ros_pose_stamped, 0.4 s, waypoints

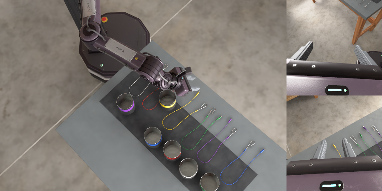R 506 -662 1016, 64 22 -73, 32 -95 0, 40. L 483 22 1148, 22 -70 -68, -97 -9 -23, 110. Camera 420 -1216 2330, -9 36 -93, 100 1 -10
right_pose: {position: {x: 0.5062, y: -0.6622, z: 1.0163}, orientation: {x: -0.919, y: -0.154, z: -0.359, w: 0.058}}
right_gripper: {position: 0.0401}
left_pose: {position: {x: 0.4825, y: 0.0219, z: 1.1480}, orientation: {x: 0.646, y: -0.649, z: 0.357, w: 0.184}}
left_gripper: {position: 0.1100}

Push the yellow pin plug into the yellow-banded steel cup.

right_pose: {position: {x: 0.5080, y: -0.6610, z: 0.9355}, orientation: {x: -0.928, y: -0.232, z: -0.282, w: 0.071}}
left_pose: {position: {x: 0.4828, y: 0.0220, z: 1.1476}, orientation: {x: 0.646, y: -0.649, z: 0.358, w: 0.184}}
